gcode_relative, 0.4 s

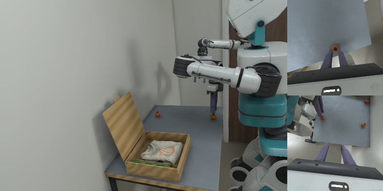R 382 -284 172, 7 43 -90, 100 1 8, 50. L 269 -68 64, 5 -1 -100, -16 -99 0, 22. Base. Camera 125 1075 609, 43 -84 -34, -90 -40 -14

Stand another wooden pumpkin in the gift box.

T2 G91 G1 X-0.2 Y0.9 Z-11.4
